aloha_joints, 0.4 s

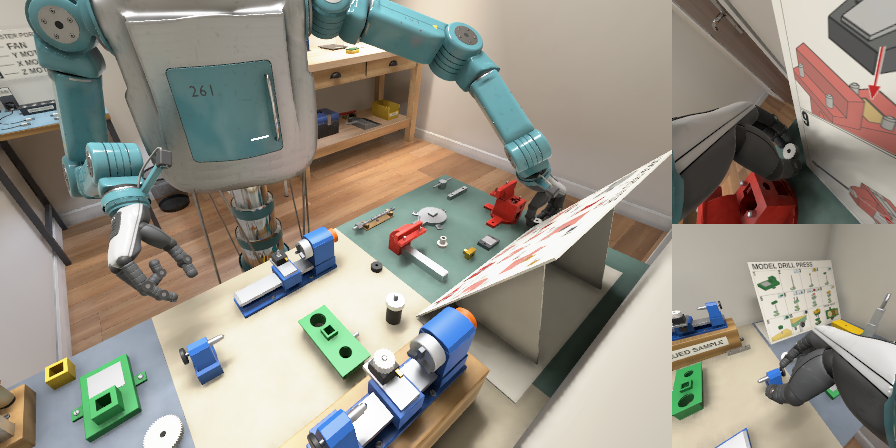R joints 2 20 -24 130 -1 -70 78, 439 -122 143, 32 56 -76, 87 -50 0, 20, tips 16 23 125, 15 72 125, 7 44 74. L joints 42 70 -69 65 45 -62 110, 366 679 18, 0 0 -100, 7 -100 0, 29, tips 15 -25 125, 24 -69 125, 6 -69 126. Torso joints 365. Base. Camera 833 23 503, -77 21 -61, 29 96 -3
[0.726, 1.228, -1.203, 1.139, 0.777, -1.077, 1.912, 0.31, 0.015, -0.025, 0.125, 0.024, -0.069, 0.125, 0.006, -0.069, 0.126, 0.039, 0.343, -0.418, 2.268, -0.023, -1.214, 1.355, 0.21, 0.016, 0.023, 0.125, 0.015, 0.072, 0.125, 0.007, 0.044, 0.074, 0.365, 0.000, 0.000, 0.000]

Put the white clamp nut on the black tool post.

[0.724, 1.223, -1.203, 1.133, 0.773, -1.073, 1.914, 0.15, 0.016, -0.032, 0.125, 0.024, -0.061, 0.125, 0.006, -0.060, 0.126, 0.039, 0.343, -0.418, 2.268, -0.023, -1.214, 1.355, 0.21, 0.016, 0.023, 0.125, 0.015, 0.072, 0.125, 0.006, 0.044, 0.073, 0.366, 0.000, 0.000, 0.000]
